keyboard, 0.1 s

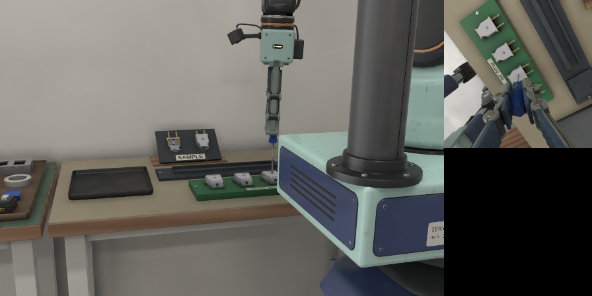R 101 194 963, -2 100 1, 5 -1 100, 16. Base. Camera 1179, 0 25 97, 100 -1 0

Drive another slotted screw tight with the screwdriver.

> w1 e13 x16
